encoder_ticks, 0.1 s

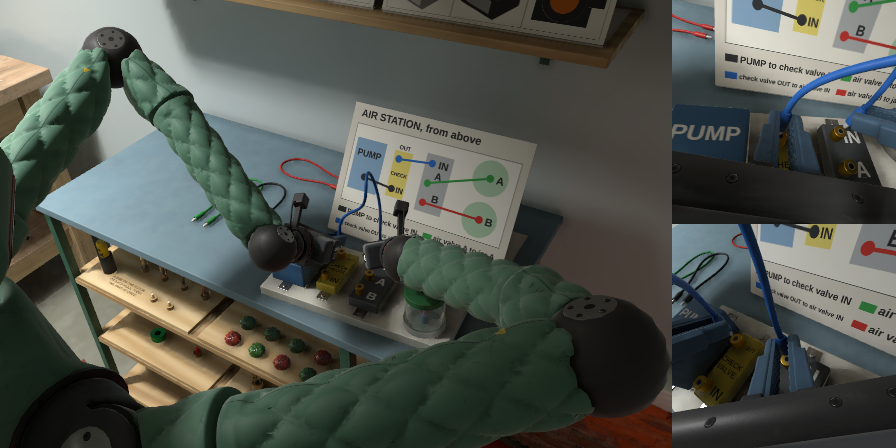R joints -60 131 46 122 32 -12 -110, 754 -106 104, 52 67 -53, 79 -61 0, 10. L joints 112 22 -122 127 -146 84 122, 720 -15 102, 88 4 -48, 4 -100 0, 10. Torso joints 531. Base. Camera -58 -732 941, 59 54 -60, 65 -76 -5
1361,3543,2574,3437,2414,1916,795,10,3325,2293,663,3490,382,3009,3433,10,531,0,0,2048

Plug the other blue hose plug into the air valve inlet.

1352,3541,2580,3439,2408,1911,796,0,3320,2288,662,3487,374,3014,3437,0,531,0,0,2048
